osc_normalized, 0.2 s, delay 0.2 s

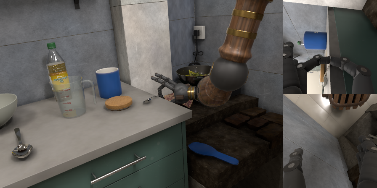R 339 -168 27, 0 0 -100, 0 100 0, 126, tips 0 -75 145, 23 74 147, 0 74 147, -23 74 147. L 394 597 240, 21 97 -9, -2 -8 -100, 0, tips 0 9 127, 23 -87 141, 0 -4 129, -23 -86 142. Camera -601 413 613, 91 24 -34, 22 -97 -11

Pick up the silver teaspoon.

[0.000, 0.000, 0.000, 0.000, 0.000, 0.000, -1.00, 0.000, 0.000, 0.000, 0.000, 0.000, 0.000, 0.000, 0.000, 0.000, 0.000, 0.000, 0.000, 0.000, -0.001, 0.073, 0.000, 0.000, 0.000, 1.00, 0.000, 0.000, 0.000, 0.000, 0.012, 0.003, 0.000, 0.000, 0.000, 0.000, -0.005, -0.007]
